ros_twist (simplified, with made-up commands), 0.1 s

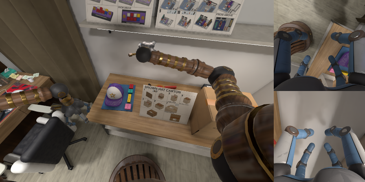R 831 -231 466, 83 -35 -44, 16 -61 78, 53, tips 0 -36 179, 36 0 179, 0 36 179, -36 0 179. L 513 329 186, -7 0 -100, 70 71 -5, 100, tips 0 60 179, 60 0 179, 0 -60 179, -60 0 179. Base. Camera 116 -5 908, 61 -12 -78, -18 -98 1

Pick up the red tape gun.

right_twist: {linear: {x: -0.008, y: -0.015, z: 0.002}, angular: {x: 0.00, y: 0.00, z: 0.00}}
right_gripper: {position: 0.053}
right_thumb: {thumb_x: 0.000, thumb_y: 0.000, thumb_z: 0.000}
right_index: {index_x: 0.000, index_y: 0.000, index_z: 0.000}
right_middle: {middle_x: 0.000, middle_y: 0.000, middle_z: 0.000}
right_ring: {ring_x: 0.000, ring_y: 0.000, ring_z: 0.000}
left_twist: {linear: {x: -0.006, y: -0.012, z: 0.007}, angular: {x: 0.00, y: 0.00, z: 0.00}}
left_gripper: {position: 0.100}
left_thumb: {thumb_x: 0.000, thumb_y: 0.000, thumb_z: 0.000}
left_index: {index_x: 0.000, index_y: 0.000, index_z: 0.000}
left_middle: {middle_x: 0.000, middle_y: 0.000, middle_z: 0.000}
left_ring: {ring_x: 0.000, ring_y: 0.000, ring_z: 0.000}
cmd_vel: {linear: {x: -0.002, y: -0.005}, angular: {z: 0.00}}
